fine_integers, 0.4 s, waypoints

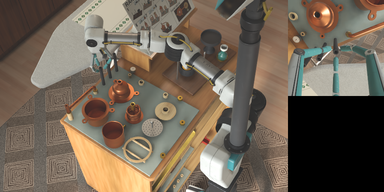R 794 -158 148, 5 0 -100, 81 58 4, 30, tips 0 -21 199, 18 10 200, -19 10 200. Base. Camera -146 678 1615, 37 -45 -81, -81 -58 -4
79369,-15760,14790,14127,27520,344,2953,0,-2101,19936,1820,1043,19970,-1880,1046,19972,0,0,0

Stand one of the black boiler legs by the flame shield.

79258,-15691,8184,14127,27521,367,2957,0,-2095,19938,1875,1093,19948,-1921,1059,19949,3,8,0
